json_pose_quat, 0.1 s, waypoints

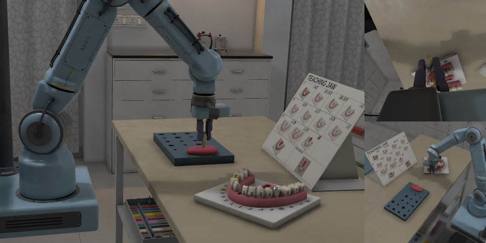R 479 -25 124, 0 0 -100, 97 23 0, 14. Base. Camera 41 -1372 494, 26 94 -23, 96 -26 3
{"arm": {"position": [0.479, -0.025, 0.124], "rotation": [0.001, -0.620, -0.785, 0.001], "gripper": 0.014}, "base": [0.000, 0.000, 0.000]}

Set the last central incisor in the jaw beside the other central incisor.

{"arm": {"position": [0.482, -0.082, 0.124], "rotation": [0.000, -0.630, -0.776, 0.002], "gripper": 0.010}}
